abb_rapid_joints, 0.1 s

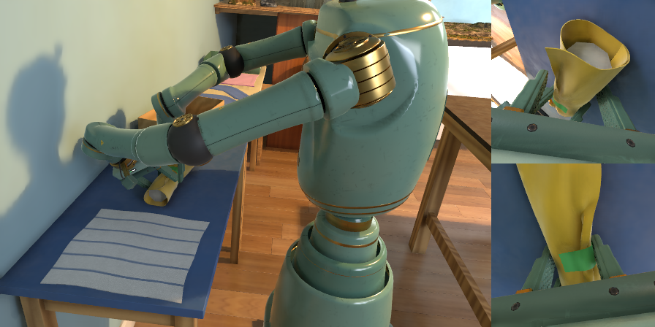R joints 81 7 -95 76 101 -96 13, 501 1 25, 1 -2 -100, -100 6 -1, 47. L joints 74 16 -81 50 145 -104 -24, 506 62 39, -49 -50 -72, 84 -5 -54, 65. Torso joints 265. Base. Camera 212 940 555, 8 -89 -44, -99 -12 6
T_ROB_R: MoveAbsJ [81.4,7.0,-94.7,75.5,100.9,-95.5,13.4], vmax, fine, tool0;
T_ROB_R: g_MoveTo 46.5;
T_ROB_L: MoveAbsJ [74.5,15.9,-80.8,49.9,145.4,-104.0,-24.0], vmax, fine, tool0;
T_ROB_L: g_MoveTo 64.5;
Set_torso [265.3];
Set_base [0.0,0.0,0.0];

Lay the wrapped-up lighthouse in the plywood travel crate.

T_ROB_R: MoveAbsJ [81.4,7.0,-94.7,75.6,100.9,-95.5,13.4], vmax, fine, tool0;
T_ROB_R: g_MoveTo 38.3;
T_ROB_L: MoveAbsJ [74.8,15.8,-80.7,49.4,146.1,-105.0,-24.0], vmax, fine, tool0;
T_ROB_L: g_MoveTo 64.3;
Set_base [0.0,0.1,0.0];
